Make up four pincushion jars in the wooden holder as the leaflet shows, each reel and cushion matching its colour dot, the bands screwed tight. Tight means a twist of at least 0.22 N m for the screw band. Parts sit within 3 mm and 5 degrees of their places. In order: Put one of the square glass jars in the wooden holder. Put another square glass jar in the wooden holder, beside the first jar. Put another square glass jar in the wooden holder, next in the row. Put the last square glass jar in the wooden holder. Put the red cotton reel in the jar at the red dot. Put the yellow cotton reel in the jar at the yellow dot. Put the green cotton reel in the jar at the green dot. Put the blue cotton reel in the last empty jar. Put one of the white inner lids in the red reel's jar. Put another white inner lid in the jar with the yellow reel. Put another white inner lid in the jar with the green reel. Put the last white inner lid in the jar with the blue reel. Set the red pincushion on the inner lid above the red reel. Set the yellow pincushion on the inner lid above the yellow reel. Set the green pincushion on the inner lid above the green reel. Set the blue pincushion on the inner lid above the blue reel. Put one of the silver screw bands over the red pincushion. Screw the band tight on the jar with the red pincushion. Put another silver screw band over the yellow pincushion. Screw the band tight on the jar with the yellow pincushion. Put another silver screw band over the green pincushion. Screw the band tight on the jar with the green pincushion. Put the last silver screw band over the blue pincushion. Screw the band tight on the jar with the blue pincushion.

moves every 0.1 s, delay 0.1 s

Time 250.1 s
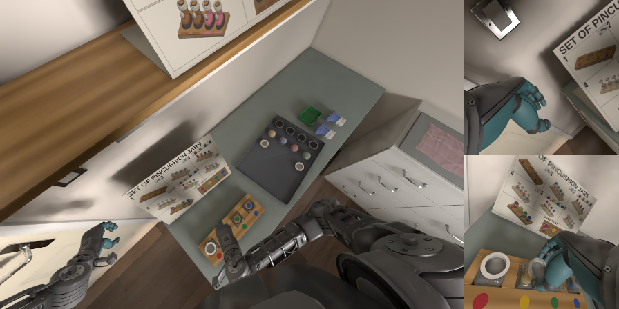C569 R493690229501600497458503591044t516516625i523575626m506575626r490541561e586642248 L392664233500600500558500418029t515475624i524431625m506431626r490460566e378537180 E481569

R499505502494500497500
R500505501497500498500
R500504501
R500503501
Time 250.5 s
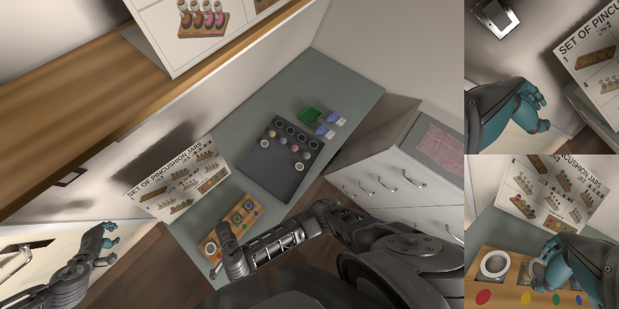C569 R493692229506599488458513590044t515516624i523575626m506575626r490541561e586642248 L392664233500600500558500418029t515475624i524431625m506431626r490460566e378537180 E481569

R499502501501500500500
R499502501503500502500
R500502500506500503500
R502502498508500503500
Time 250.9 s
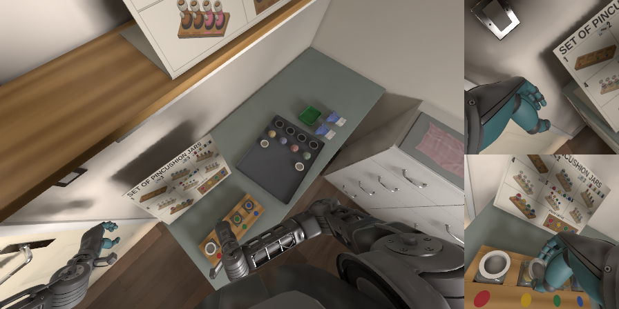C568 R493693230505599490458511590044t515516624i523575626m506575626r490541561e586642248 L392664233500600500558500418029t515475624i524431625m506431626r490460566e378537180 E481569

R501502497508500504500e500500500
R501502498505500503500
R501502500
R500502500
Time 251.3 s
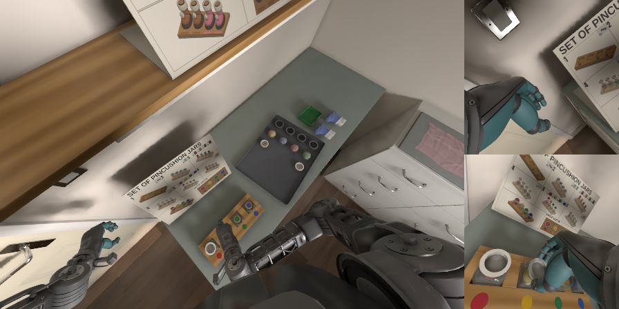C569 R493694229500600500458500591044t515515624i523575626m506575626r490541561e586642248 L392664233500600500558500418029t515475624i524431625m506431626r490460566e378537180 E481569

Rt500504500i500499500m500499500
Rt500501500
Rt500499500i500501500m500501500
Rt500497500i500503500m500503500
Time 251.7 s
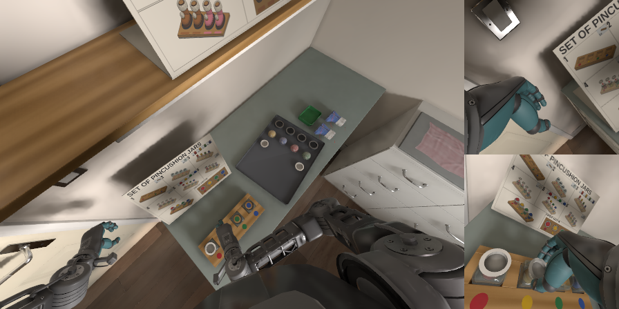C569 R493694229500600500458500591045t515515624i523575626m506575626r490541561e586642248 L392664233500600500558500418029t515475624i524431625m506431626r490460566e378537180 E481569

Rt500495500i500506500m500505500
Rt500494500i500508500m500507500r500499502
Rt500497500r500499504
Ri500503500
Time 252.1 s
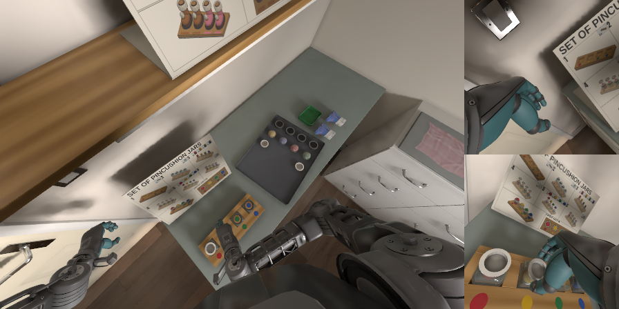C569 R493694229500600500458500591055t515510624i523581626m506581626r490541561e586642248 L392664233500600500558500418029t515475624i524431625m506431626r490460566e378537180 E481569

Rt500501500r500500503
hold
hold
hold
R503490502
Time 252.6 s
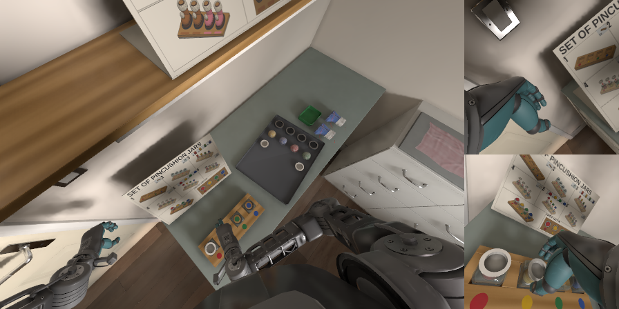C569 R493694229500600500458500591058t515510624i523584626m506583626r490540566e586642248 L392664233500600500558500418029t515475624i524431625m506431626r490460566e378537180 E481569

R508482506500501500500t500499500m500501500
R521485517500502500500
R534492527500503500500e534485518
R541496532500504500500e541479520
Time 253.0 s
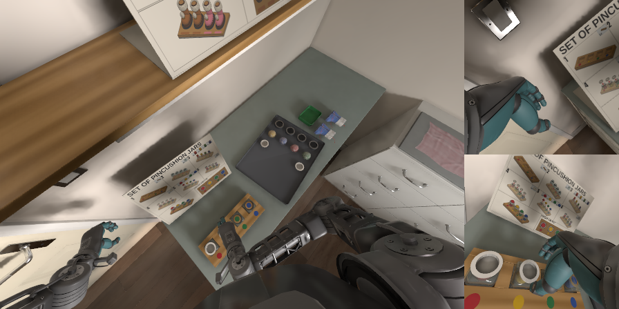C569 R498689232500600500459500591059t515510624i523584626m506584626r490540566e591641250 L392664233500600500558500418029t515475624i524431625m506431626r490460566e378537180 E481569

R541498533500504500500e542475517
R541500533500504500500e542472515
R542500533501504500500e541469513
R542500533501504500500
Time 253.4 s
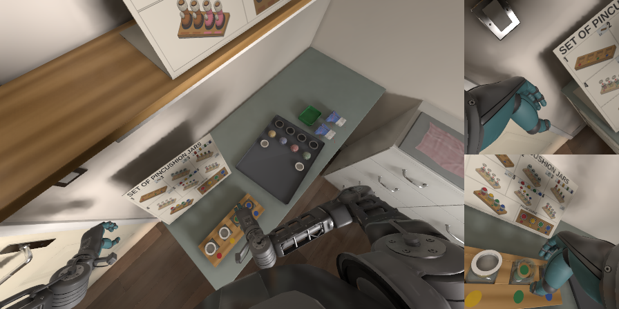C569 R516688247500600500464500593059t515509624i523584626m507584626r490540566e610630258 L392664233500600500558500418029t515475624i524431625m506431626r490460566e378537180 E481569

R541500533500504499500
R541500533500504499500
R541500533500503500500
R541500533500504500500e529458504
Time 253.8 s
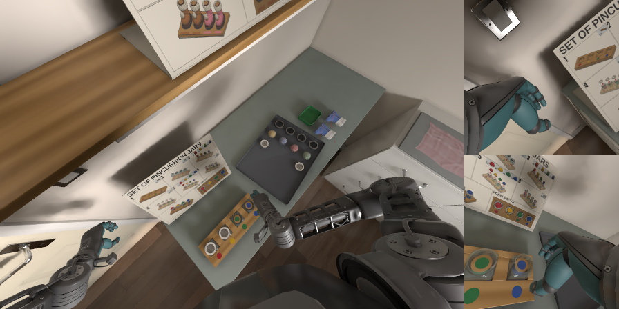C568 R534688261501600500470500595059t515509624i523584626m507584626r490540566e627614261 L392664233500600500558500418029t515475624i524431625m506431626r490460566e378537180 E481569

R541499533500504500500e525458503
R541499533500504500500e523458500
R542500532500504500500
R541500533500504500500
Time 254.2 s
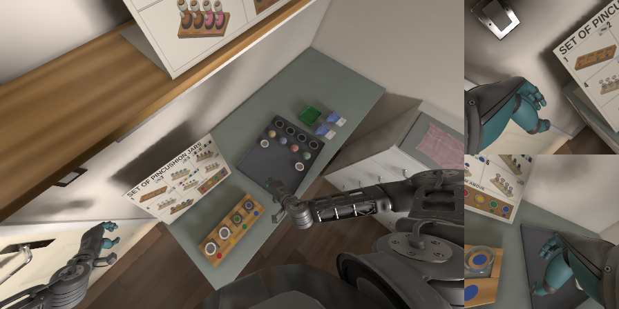C568 R552688275500600500475500597059t515509624i523584626m507584626r490540566e638596261 L392664233500600500558500418029t515475624i524431625m506431626r490460566e378537180 E481569

R541500533500504500500
R541499533500504500500
R542500532500504500500
R541500533501504500500
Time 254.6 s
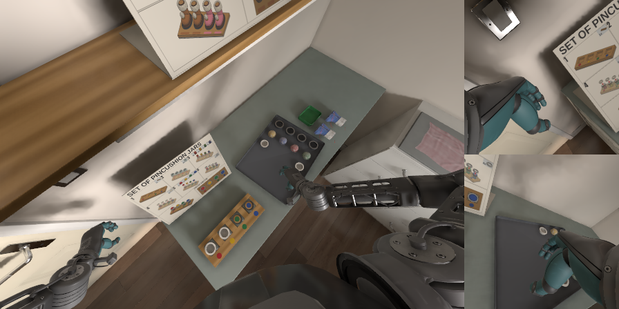C568 R570688289500600500481500598059t515509624i523584626m507584626r490540566e645581259 L392664233500600500558500418029t515475624i524431625m506431626r490460566e378537180 E481569

R541501533501503500500
R540505533500503500500
R539511531500504500500
R533519526500504500500
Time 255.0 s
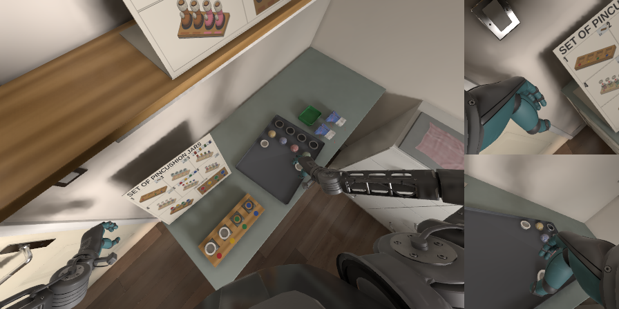C569 R588689304500600500486500599059t515509624i523584626m507584626r490540566e647572256 L392664233500600500558500418029t515475624i524431625m506431626r490460566e378537180 E481569

R525525519500503500500
R514525511500502500500
R506520504500502500500
R501511501
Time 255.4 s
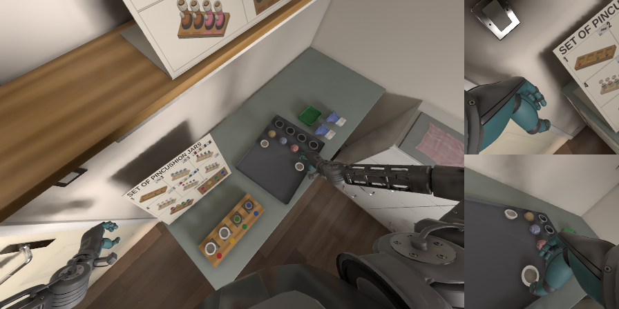C568 R599699312500600499490501600059t515509624i523584626m507584626r490540566e646577258 L392664233500600500558500418029t515475624i524431625m506431626r490460566e378537180 E481569

hold
hold
hold
R500500500
hold
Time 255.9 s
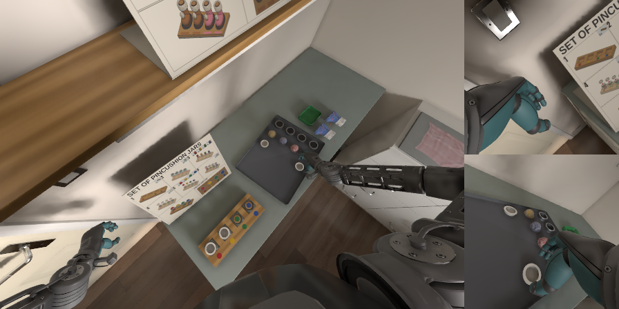C569 R600702312500600500492500600059t515509624i523584626m507584626r490540566e645579259 L392664233500600500558500418029t515475624i524431625m506431626r490460566e378537180 E481569

hold
R500507500
R500514500
R500518500
R501518500
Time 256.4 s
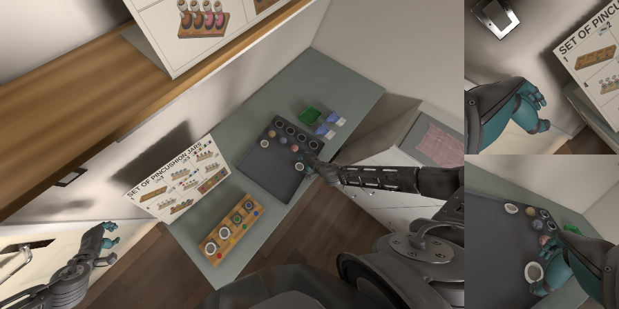C568 R600706312500600500492500600059t515509624i523584626m507584626r490540566e644581259 L392664233500600500558500418029t515475624i524431625m506431626r490460566e378537180 E481569

R500514500501500500500
R500509500
R500504500
R500501500
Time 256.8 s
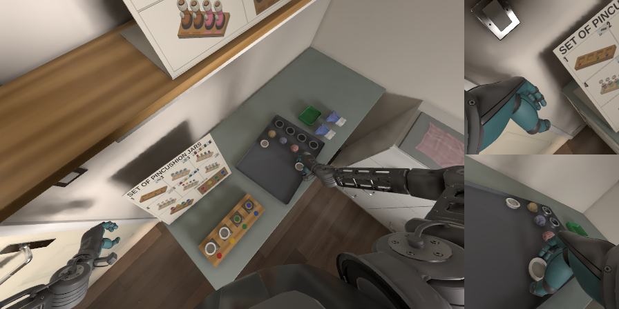C569 R600711312500600500492500600059t515509624i523584626m507584626r490540566e643586260 L392664233500600500558500418029t515475624i524431625m506431626r490460566e378537180 E481569

hold
Rt500505500i500496500m500495500
hold
Rt500505500i500496500m500495500
Rt500504500i500495500m500494500
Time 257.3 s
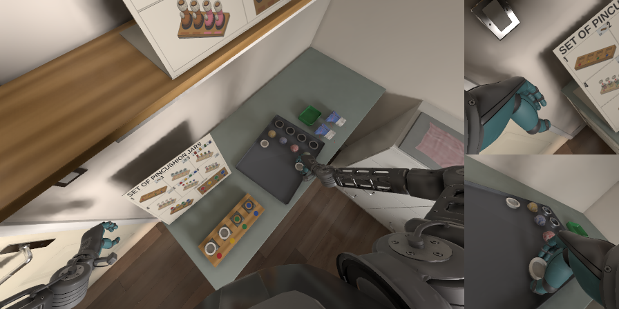C569 R600711312500600500492500600052t515513624i523580626m506580626r490540566e642587260 L392664233500600500558500418029t515475624i524431625m506431626r490460566e378537180 E481569

Rt500504500i500495500m500494500
Rt500504500i500494500m500494500
Rt500499500i500494500m500499500
Rt501503500i500498500m500498499
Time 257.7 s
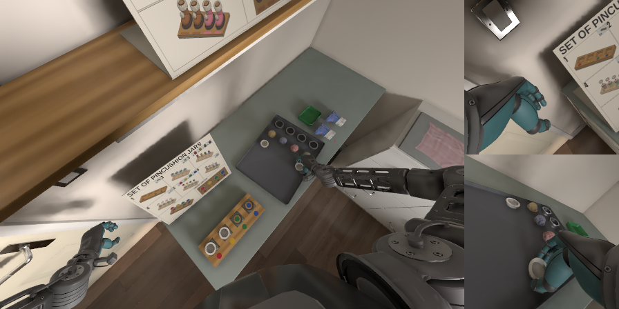C568 R600711312500600500492500600045t515515625i524575626m506575626r490540566e642587260 L392664233500600500558500418029t515475624i524431625m506431626r490460566e378537180 E481569

Rt501506499i500499499r500500498
Rt501507499i500499499m500496499r500500497
Rm500497499r500500497
Rt500505500i500497500r500501498
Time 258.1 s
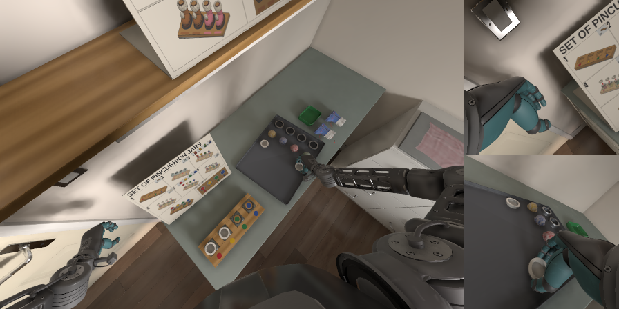C569 R600711312500600500492500600044t515515624i524575625m506574626r490540563e642587260 L392664233500600500558500418029t515475624i524431625m506431626r490460566e378537180 E481569

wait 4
Rr500500499
hold
hold
R499488499
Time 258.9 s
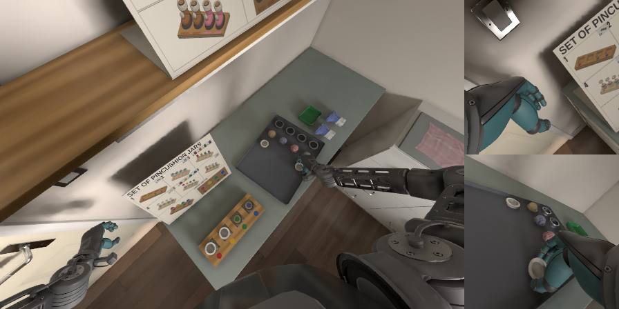C568 R600711312500600500492500600044t515515625i524575626m506574625r490541561e642587260 L392664233500600500558500418029t515475624i524431625m506431626r490460566e378537180 E481569

R496475497500499500500
R490464492500497500500
R481460485500496500500
R472463478500496500500
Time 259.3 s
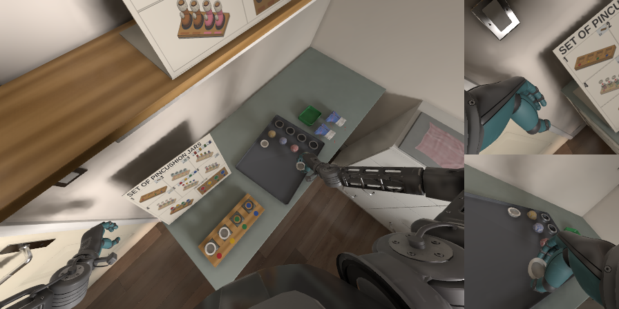C568 R596699310500600501489499599044t515515625i524575626m506574625r490541561e645579258 L392664233500600500558500418029t515475624i524431625m506431626r490460566e378537180 E481569

R465471474500495500500
R460481470499495500500
R458488468499496500500
R457493467500496500500
